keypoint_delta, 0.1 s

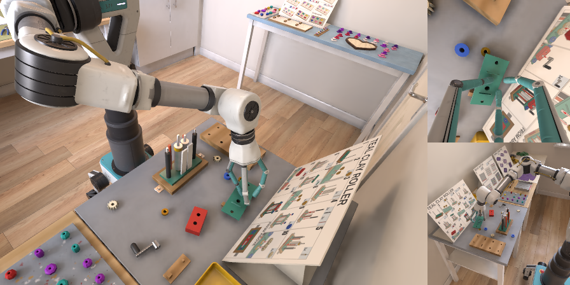R 162 606 412, 23 95 -19, 73 -30 -61, 28, tips 0 -21 200, 17 10 199, -18 10 200. Base. Camera 637, 7 69 72, 100 -10 0

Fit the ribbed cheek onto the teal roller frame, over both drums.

R489500493493502504500500498t500498501i500500500m500499500 B500500500
